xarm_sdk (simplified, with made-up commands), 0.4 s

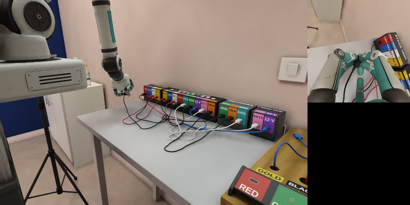R 510 261 108, 54 50 -68, 49 -84 -23, 21, tips 0 -19 143, 15 -5 143, 9 12 142, -8 20 144, -18 -11 145. Base. Camera -31 -608 350, 62 72 -29, 75 -66 -3
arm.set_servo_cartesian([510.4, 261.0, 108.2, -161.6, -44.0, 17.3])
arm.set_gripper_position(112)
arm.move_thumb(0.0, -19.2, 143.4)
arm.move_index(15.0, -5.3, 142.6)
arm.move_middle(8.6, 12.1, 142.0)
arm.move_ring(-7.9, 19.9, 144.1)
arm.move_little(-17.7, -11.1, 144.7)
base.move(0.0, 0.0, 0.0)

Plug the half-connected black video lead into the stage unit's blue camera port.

arm.set_servo_cartesian([555.2, 266.3, 109.8, -161.8, -44.1, 0.0])
arm.set_gripper_position(32)
arm.move_thumb(0.0, -19.1, 143.4)
arm.move_index(14.9, -5.2, 142.6)
arm.move_middle(8.3, 11.9, 141.8)
arm.move_ring(-8.3, 12.1, 141.3)
arm.move_little(-13.3, -4.3, 141.9)
base.move(0.3, 0.0, 0.0)
